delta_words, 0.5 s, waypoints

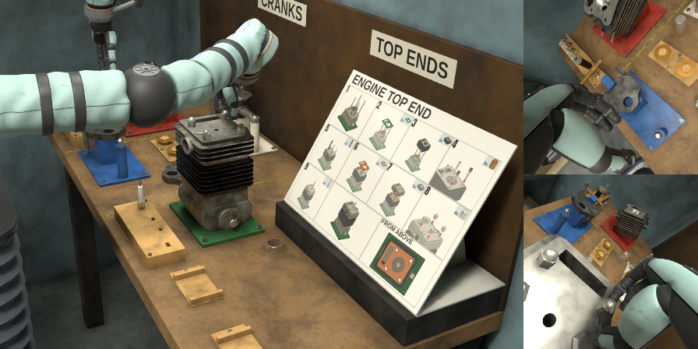R -62 482 1246, -1 100 0, -41 0 91, 6, tips 15 26 91, 15 53 91, 5 37 62. L -329 431 1404, 19 91 -38, 42 -42 -80, 32, tips 13 -16 105, 20 -61 105, 5 -62 105. Base. Camera 1477, 1 44 90, 100 -2 0

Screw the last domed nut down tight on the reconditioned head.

R near 5 cw 59 close 6t501508496i502489496m500500495 L up 1 near 2 tipaway 0 open 1t500500500i500500500m500500500 B500500500
